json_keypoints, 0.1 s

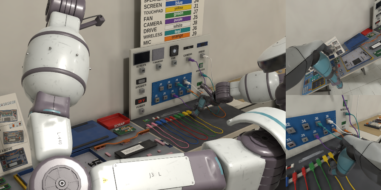R 917 -443 20, 44 36 -82, 64 -77 0, 17, tips 24 32 133, 26 85 136, 9 54 93. L 609 461 482, 0 0 -100, -100 0 0, 119, tips 21 14 152, 30 -130 154, 6 -130 154. Base. Camera -397 959 887, 72 -58 -38, -63 -78 1
{"right": {"points": [864.6, -486.1, 119.1, 905.4, -428.5, 20.3, 928.9, -456.5, 20.4], "thumb": [23.9, 32.2, 133.5], "index": [25.7, 84.5, 135.5], "middle": [8.9, 54.0, 93.3]}, "left": {"points": [609.1, 460.6, 602.2, 539.6, 460.6, 482.2, 678.6, 460.7, 482.2], "thumb": [21.5, 13.7, 151.9], "index": [29.9, -129.7, 153.6], "middle": [5.8, -130.2, 154.5]}, "base": [0.0, 0.0, 0.000]}

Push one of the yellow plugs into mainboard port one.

{"right": {"points": [878.0, -489.1, 122.0, 919.4, -431.9, 23.2, 943.0, -460.3, 23.5], "thumb": [24.0, 31.9, 133.5], "index": [25.8, 84.6, 135.5], "middle": [8.9, 54.0, 93.5]}, "left": {"points": [608.8, 460.6, 602.2, 539.4, 460.7, 482.1, 678.4, 460.7, 482.2]}, "base": [0.2, 0.0, 0.000]}
